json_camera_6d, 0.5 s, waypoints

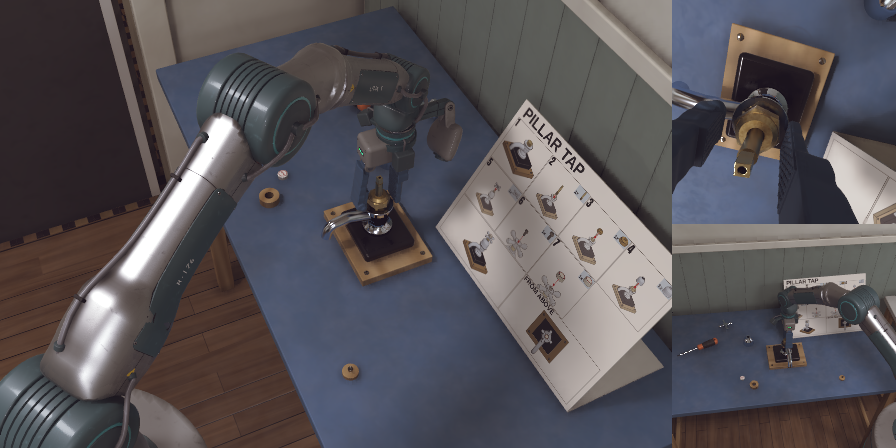R 98 -55 1429, 1 65 76, 93 -29 23, 52. Base. Camera 2000, -1 -64 -77
{"arm": {"position": [0.098, -0.055, 1.429], "rotation": [-0.372, -0.705, 0.603, 0.928, -0.290, 0.234], "gripper": 0.052}, "base": [0.000, 0.000, 0.000]}

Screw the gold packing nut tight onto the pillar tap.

{"arm": {"position": [0.078, -0.065, 1.439], "rotation": [-0.995, -0.070, 0.077, 0.103, -0.761, 0.640], "gripper": 0.052}, "base": [0.000, 0.000, 0.000]}
